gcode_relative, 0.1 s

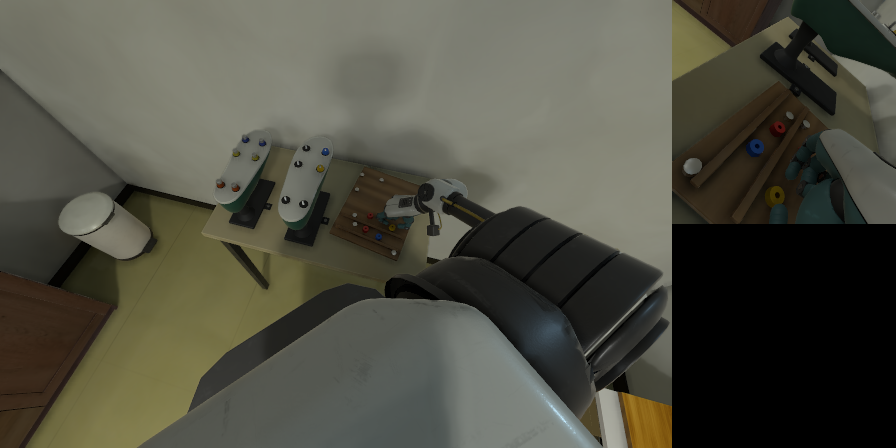R 293 -415 23, 0 1 -100, 76 66 0, 15, tips 17 26 107, 17 68 107, 6 43 74, -10 40 66, -21 39 60. Base. Head -33 61. Camera 45 -41 785, 40 -26 -88, -54 -84 0

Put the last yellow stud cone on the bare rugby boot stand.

G91 G1 X-0.1 Y0.5 Z-3.4 A0.0 B0.0 C0.0 S14.9
